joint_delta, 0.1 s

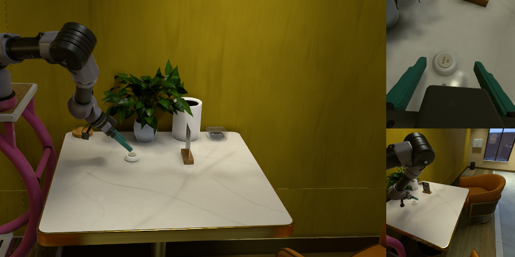R joints 42 74 42 138 25 -66 -43, 705 -44 827, 66 19 -73, 28 -96 0, 80. Camera 724 -1682 1571, 14 92 -38, 99 -12 6

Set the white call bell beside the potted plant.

R525415520543528562488500
